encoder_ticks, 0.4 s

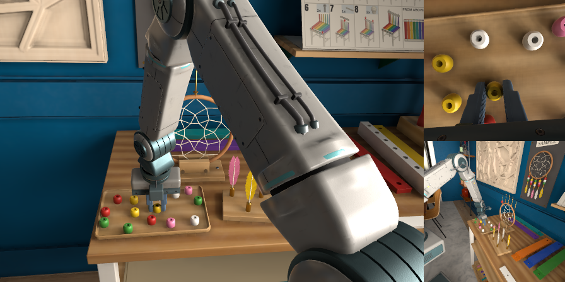R joints 2 51 -2 104 -16 12 38, 608 -56 23, 22 -10 -97, -44 -90 0, 20. Torso joints 525. Base. Camera -22 242 590, 71 -52 -48, -56 -82 5
2068,2626,2020,3234,1868,2189,2482,20,525,0,0,2048

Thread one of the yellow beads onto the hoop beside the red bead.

2090,2565,2040,3238,1873,2246,2461,10,525,0,0,2048
